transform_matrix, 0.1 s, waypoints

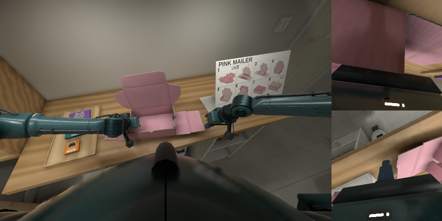R 427 -205 34, 23 26 -94, -15 96 22, 0. L 463 167 19, 64 -5 -77, -6 99 -12, 2. Base. Head 0 50. Camera 104 -1 533, 65 0 -76, 0 -100 0
right matrix: -0.961 -0.155 0.229 0.427 -0.094 0.962 0.256 -0.205 -0.260 0.225 -0.939 0.034; gripper: 0.000
left matrix: -0.769 -0.062 0.636 0.463 -0.125 0.991 -0.054 0.167 -0.626 -0.121 -0.770 0.019; gripper: 0.002
base: 0.000 0.000 0.000
head: -0.001 0.872

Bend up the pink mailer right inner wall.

right matrix: -0.961 -0.150 0.231 0.427 -0.090 0.964 0.252 -0.185 -0.260 0.221 -0.940 0.043
left matrix: -0.774 -0.047 0.631 0.462 -0.111 0.992 -0.062 0.166 -0.623 -0.118 -0.773 0.003; gripper: 0.000
head: 0.002 0.869
